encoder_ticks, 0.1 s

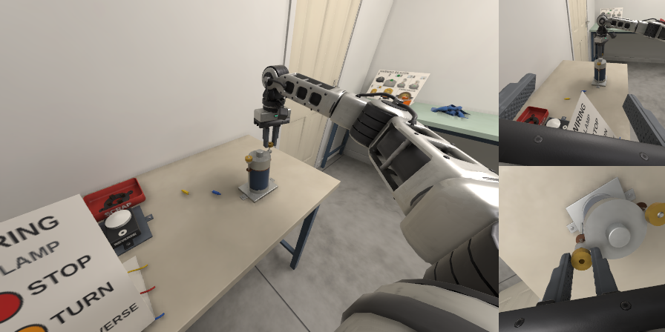R joints 90 47 -77 64 -95 102 -159, 545 -365 193, 0 0 -100, 8 100 0, 23. L joints 26 58 39 112 -54 90 -35, 332 315 444, 45 -87 -18, -87 -40 -29, 110. Torso joints 447. Base. Head -29 36. Camera 117 -42 476, 71 -39 -59, -49 -87 0
3075,2580,1167,2772,962,3203,238,23,2339,2713,2486,3322,1439,3068,1651,110,447,0,0,2048,1718,2457

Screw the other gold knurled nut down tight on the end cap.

3067,2582,1166,2776,961,3195,240,0,2339,2713,2487,3322,1439,3068,1651,110,447,0,0,2048,1718,2456
